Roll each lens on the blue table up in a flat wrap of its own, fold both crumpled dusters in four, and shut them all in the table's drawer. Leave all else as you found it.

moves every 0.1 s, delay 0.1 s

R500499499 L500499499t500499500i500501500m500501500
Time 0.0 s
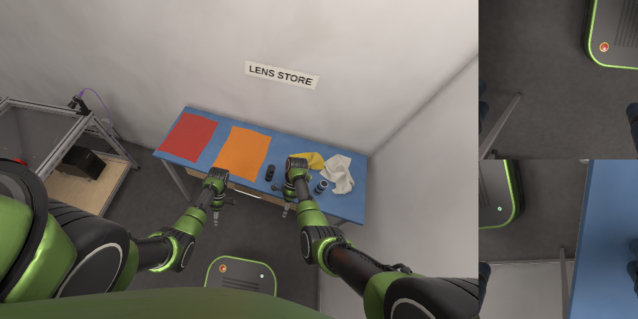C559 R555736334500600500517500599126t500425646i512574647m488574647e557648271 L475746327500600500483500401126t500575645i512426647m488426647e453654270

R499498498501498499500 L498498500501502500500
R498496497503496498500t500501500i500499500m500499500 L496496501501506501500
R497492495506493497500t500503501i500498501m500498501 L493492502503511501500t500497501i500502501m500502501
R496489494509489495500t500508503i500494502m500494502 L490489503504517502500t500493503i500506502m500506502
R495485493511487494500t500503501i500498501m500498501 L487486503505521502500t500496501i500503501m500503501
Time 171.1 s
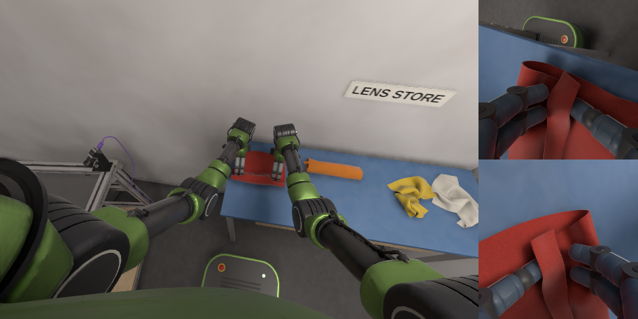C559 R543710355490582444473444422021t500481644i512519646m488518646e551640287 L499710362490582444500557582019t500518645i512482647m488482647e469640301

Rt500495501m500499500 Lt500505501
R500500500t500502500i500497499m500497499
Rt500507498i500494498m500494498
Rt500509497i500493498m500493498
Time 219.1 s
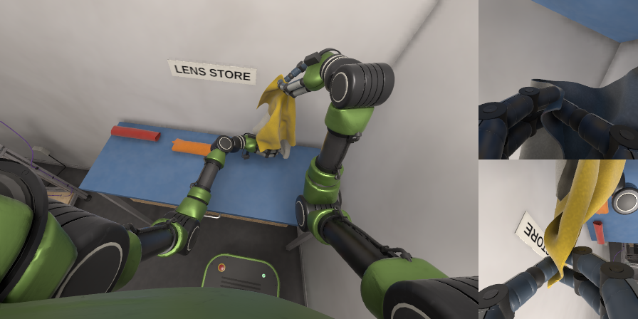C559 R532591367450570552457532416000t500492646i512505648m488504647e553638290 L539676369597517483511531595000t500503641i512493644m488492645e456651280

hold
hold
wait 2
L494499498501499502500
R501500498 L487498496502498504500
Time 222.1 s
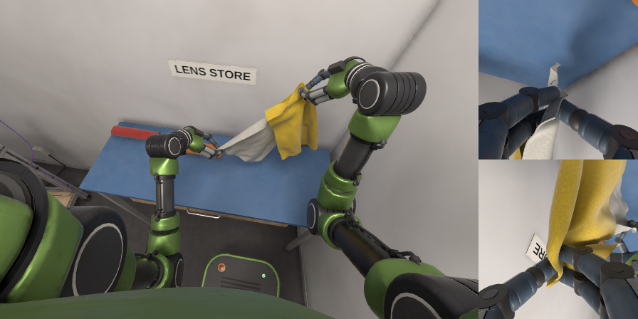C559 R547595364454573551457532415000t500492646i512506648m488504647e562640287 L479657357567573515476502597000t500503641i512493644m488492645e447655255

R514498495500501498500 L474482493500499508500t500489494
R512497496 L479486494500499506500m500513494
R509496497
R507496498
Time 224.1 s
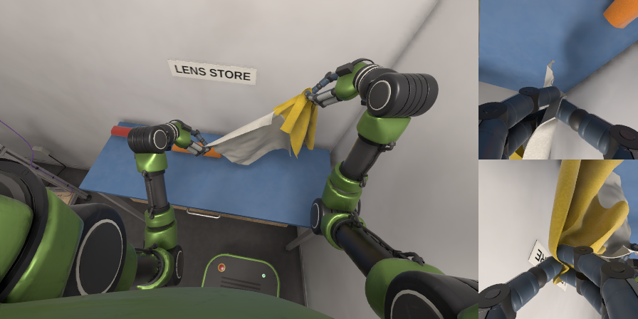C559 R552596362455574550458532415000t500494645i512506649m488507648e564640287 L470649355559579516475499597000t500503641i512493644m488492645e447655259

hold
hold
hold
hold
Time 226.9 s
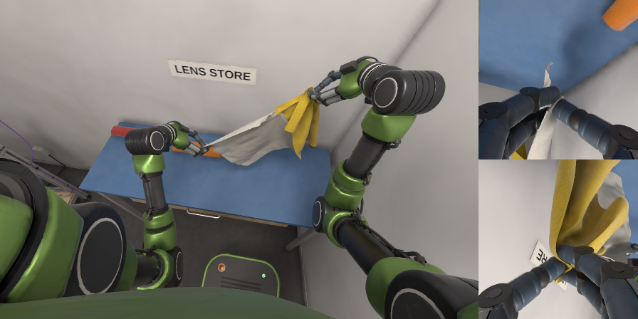C559 R553595362455574550458532415000t500497644i512507649m488508649e565639288 L468650355560578516475499597000t500503641i512494645m488492646e447655258

hold
hold
hold
hold
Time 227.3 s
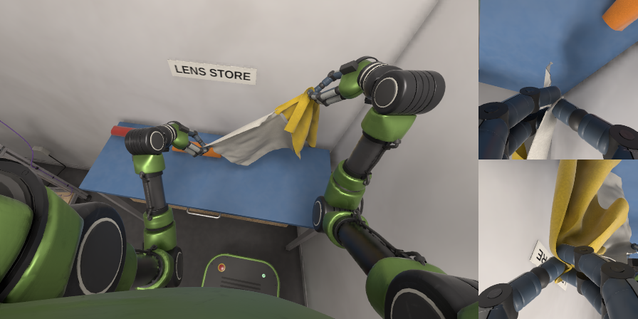C559 R553595362455574550458532415000t500497644i512507649m488508649e565639288 L468650355560578516475499597000t500503641i512494645m488492646e447655258

hold
hold
hold
hold
hold
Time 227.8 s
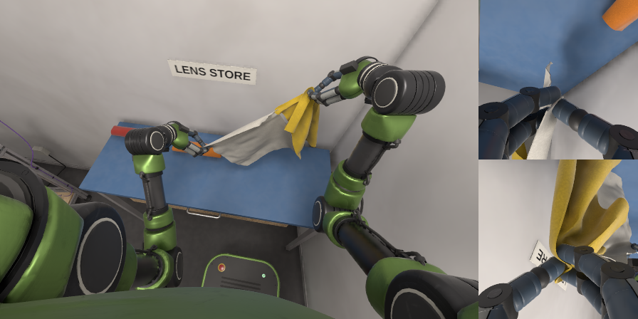C559 R553595362455574550458532415000t500497644i512507649m488508649e565639288 L468650355560578516475499597000t500503641i512494645m488492646e447655258

hold
R510491498 L492506499
R512490499 L490508498
R514488499 L487510498
R515488499 L487510498
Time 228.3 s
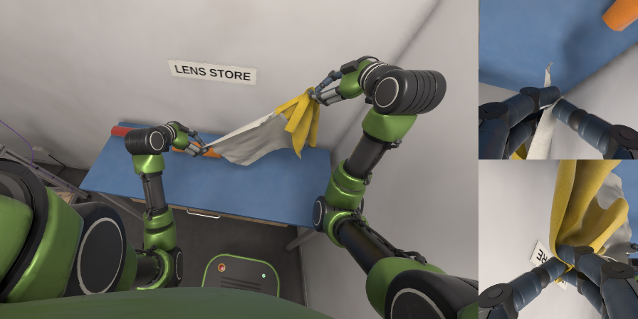C559 R554594362455574550458531415000t500498644i512507649m488508649e566639288 L468650355560578516475499597000t500503641i512494645m488491646e447655258

R515488499m500468481 L488509498t500480488
Rt500520485i500469482m500467481
Rt500515489m500479487
Rt500515490 Li500520489
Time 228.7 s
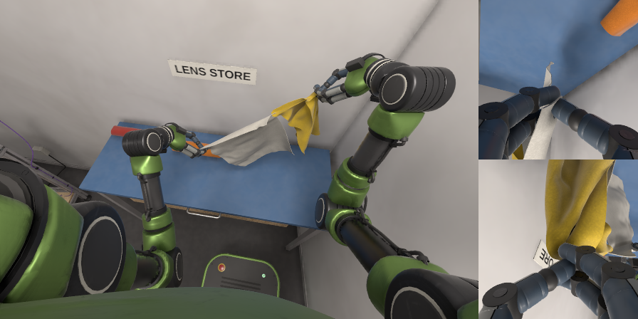C559 R556593363455574550458532415000t500507639i512509650m488500645e567637290 L465652355560578516475499597000t500502641i512493645m488491646e447655257

hold
L495504499
Rm500479488 Lt500480487
hold
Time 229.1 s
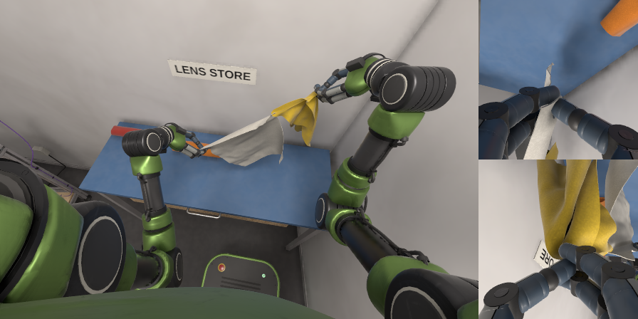C559 R556593363455574550458532415000t500507639i512509650m488499645e567637290 L465652355560578516475499597000t500502641i512493646m488490646e447655257

hold
Rt500515489i500466480
hold
hold
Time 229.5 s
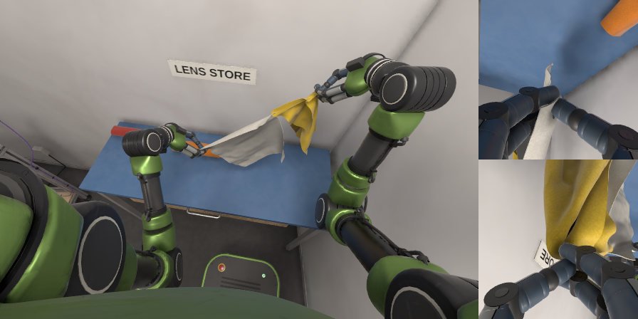C559 R556593363455574550458532415000t500507639i512509650m488499645e567637290 L465652355560578516475499597000t500502641i512493646m488490646e447655257

hold
hold
hold
hold
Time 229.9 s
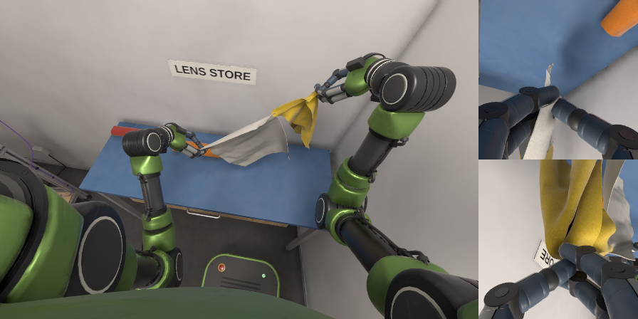C559 R556593363455574550458532415000t500507639i512509650m488498645e567637290 L465652355560578516475499597000t500502641i512493646m488490646e447655257

hold
R506494498
hold
hold
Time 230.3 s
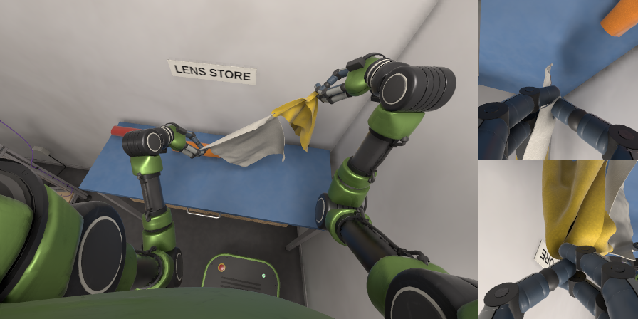C559 R556593363455574550458532415000t500507639i512509650m488496644e567638289 L465652355560578516475499597000t500502641i512493646m488490646e447655257

hold
hold
hold
hold
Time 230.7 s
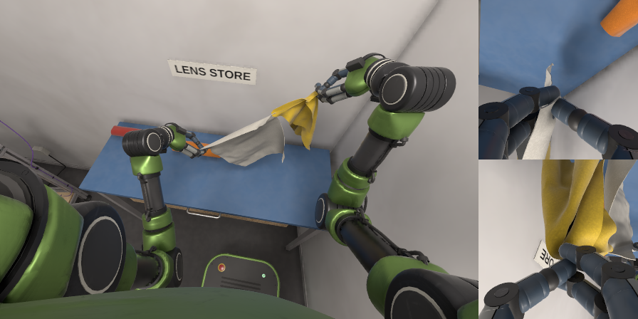C559 R556593363455574550458532415000t500507639i512509650m488495643e567638289 L465652355560578516475499597000t500502641i512493646m488490646e447655257

hold
hold
hold
hold
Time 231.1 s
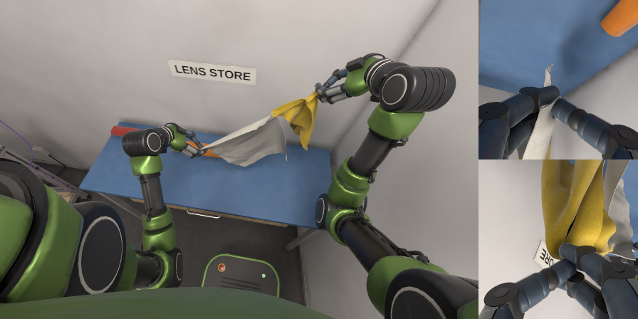C559 R556593363455574550458532415000t500507639i512509650m488495643e567638289 L465652355560578516475499597000t500502641i512493646m488490646e447655257

hold
hold
hold
hold
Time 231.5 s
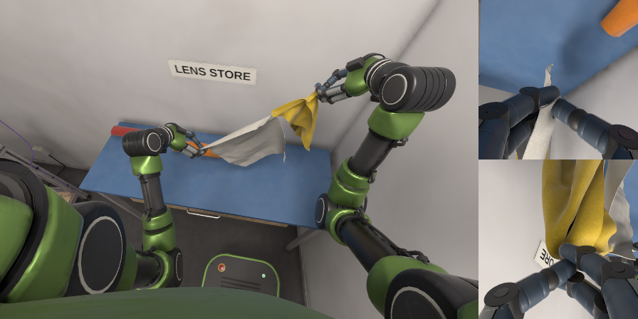C559 R556593363455574550458532415000t500507639i512509650m488495643e567638289 L465652355560578516475499597000t500502641i512493646m488490646e447655257

hold
hold
hold
L496503499
